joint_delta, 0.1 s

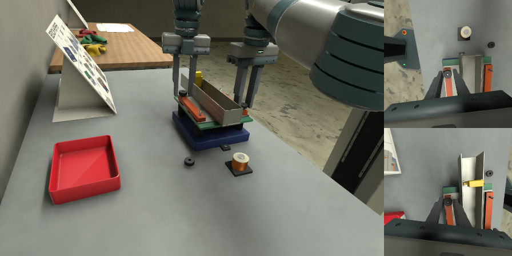R joints 112 20 -117 92 -69 71 154, 634 -79 912, 0 0 -100, -100 0 0, 33. L joints 89 19 -82 118 93 -97 -154, 473 15 913, 0 0 -100, 96 29 0, 33. Torso joints 617. Base. Camera 736 568 1175, -18 -84 -51, -98 17 7

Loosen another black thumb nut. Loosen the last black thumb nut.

R491504515498491512383481 L501500499499502501619481 B500500500
